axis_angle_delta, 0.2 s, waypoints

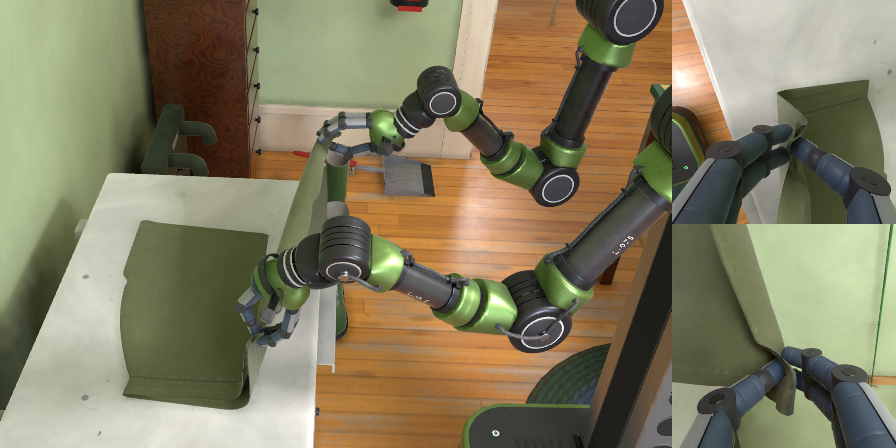R 625 -150 1121, 98 -1 -20, 20 0 98, 0, tips 0 -5 146, 12 6 147, -12 7 148. L 714 273 1018, 24 -3 -97, 93 -30 23, 0, tips 0 14 143, 12 -1 146, -12 0 145. Base. Camera 635 1159 1929, -2 -79 -61, -100 0 4

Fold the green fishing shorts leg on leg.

right position: 3.0 -0.4 0.8; rotation: 0.00 0.49 -0.87 1.2; thumb: 0.0 2.5 -1.5; index: 0.0 -2.0 -1.1; middle: 0.0 -2.2 -1.2
left position: 1.7 -0.1 0.4; rotation: -0.03 1.00 0.00 2.1; gripper: 0.0; thumb: 0.0 -1.9 -0.9; index: 0.0 1.6 -0.9; middle: 0.0 1.5 -0.8
base: 0.0 0.0 0.0
